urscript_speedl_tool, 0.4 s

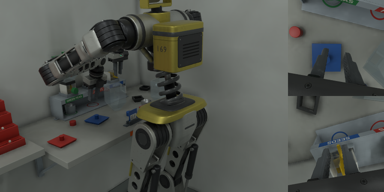R -166 442 1727, -9 99 8, -69 0 -73, 24. L -270 497 1463, -22 96 19, 65 0 76, 30. Base. Camera 610, -1 32 95, 100 4 0

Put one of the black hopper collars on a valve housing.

speedl(in_tool([0.129, -0.149, 0.042, -0.08, 0.84, 1.01]), a=5) # right
rq_move(200) # right
speedl(in_tool([0.000, 0.000, 0.000, 0.00, 0.00, 0.00]), a=5) # left
rq_move(185) # left
set_base([0.000, 0.000, 0.000])
